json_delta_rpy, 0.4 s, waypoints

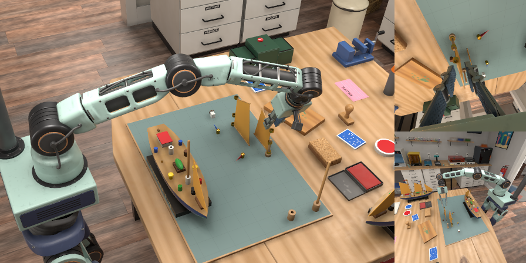R 700 -60 167, 2 45 -89, -100 6 1, 24. Base. Camera -90 -999 1254, 35 64 -69, 89 -46 3

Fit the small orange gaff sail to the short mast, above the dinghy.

{"arm": {"position": {"x": 7.2, "y": 2.3, "z": -38.9}, "rotation": {"roll": 0.9, "pitch": -1.2, "yaw": 0.4}}}
